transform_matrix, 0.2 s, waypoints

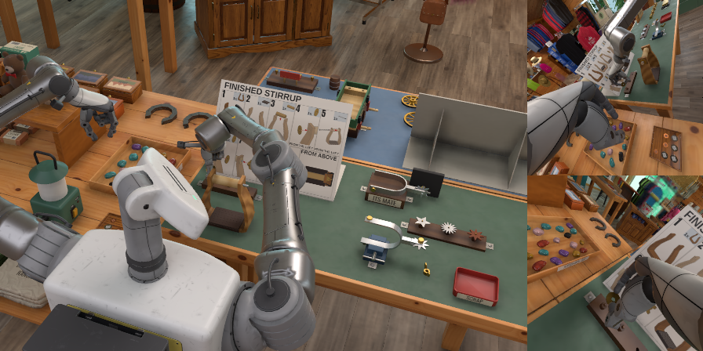R 749 201 73, 0 0 -100, 94 34 0, 11, tips 17 32 122, 18 69 124, 7 48 70, -11 45 62. L 569 441 252, 0 0 -100, -71 71 0, 13, tips 15 -30 134, 16 -72 135, 7 -47 80, -11 -44 71. Base. Camera -523 -393 1183, 74 24 -63, 34 -94 3
right matrix: -0.335 0.942 -0.001 0.749 0.942 0.335 -0.003 0.201 -0.003 -0.002 -1.000 0.073; gripper: 0.011; thumb: 0.017 0.032 0.122; index: 0.018 0.069 0.124; middle: 0.007 0.048 0.070; ring: -0.011 0.045 0.062
left matrix: -0.709 -0.705 -0.001 0.569 -0.705 0.709 0.001 0.441 0.000 0.002 -1.000 0.252; gripper: 0.013; thumb: 0.015 -0.030 0.134; index: 0.016 -0.072 0.135; middle: 0.007 -0.047 0.080; ring: -0.011 -0.044 0.071
base: 0.000 0.000 0.000

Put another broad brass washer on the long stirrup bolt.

right matrix: -0.293 0.955 -0.041 0.748 0.954 0.294 0.051 0.200 0.060 -0.024 -0.998 0.088; gripper: 0.000; thumb: 0.018 0.041 0.120; index: 0.019 0.061 0.121; ring: -0.011 0.046 0.062
left matrix: -0.709 -0.705 -0.001 0.569 -0.705 0.709 0.002 0.441 -0.001 0.002 -1.000 0.252; gripper: 0.014; index: 0.016 -0.071 0.135
